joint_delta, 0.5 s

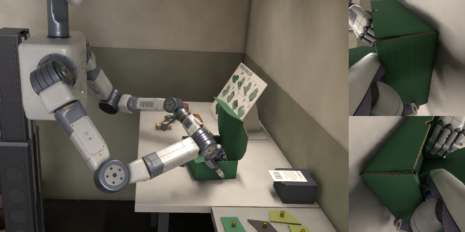R joints 33 22 -30 85 61 -62 -87, 633 -96 28, 58 7 -81, -12 99 0, 33, tips 16 23 125, 22 71 125, 4 71 125, -12 71 122, -28 73 109. L joints 21 31 -31 98 57 -41 -88, 618 131 39, 80 -3 -59, 3 100 -1, 30, tips 15 -25 124, 21 -70 125, 4 -69 125, -12 -70 121, -28 -72 109. Torso joints 694. Base. Camera 348 -1442 745, 7 93 -35, 100 -6 5

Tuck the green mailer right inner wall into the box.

R508497500480515499476490t499510500i499500500m500498500r500490500l500489500 L493499496491501518480501t500500500i500500500m500499499r500500500l500500500 B500500500
